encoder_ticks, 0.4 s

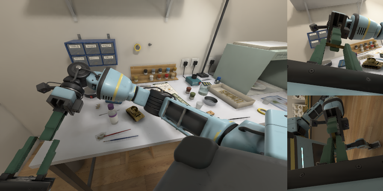R joints 108 18 -54 74 -53 93 -3, 506 6 207, -55 71 -44, 60 -2 -80, 7. L joints 68 39 -57 126 -75 -18 -88, 496 20 200, 55 -72 43, -58 -70 -42, 39. Torso joints 280. Base. Head -45 35. Camera 214 -62 448, 58 -58 -57, -71 -71 0
3276,2249,1435,2893,1447,3106,2012,7,2825,2486,1402,3479,1190,1845,1052,39,280,0,0,2048,1536,2446

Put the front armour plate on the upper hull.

3276,2249,1435,2893,1447,3106,2012,19,2825,2486,1402,3478,1190,1845,1052,37,280,0,0,2048,1538,2446
